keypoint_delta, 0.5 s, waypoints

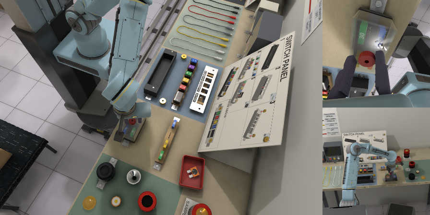R -85 645 300, 0 100 0, -100 0 -10, 34. Camera 715, 4 88 48, 100 -4 0

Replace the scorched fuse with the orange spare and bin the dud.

R510499486465501545535500455
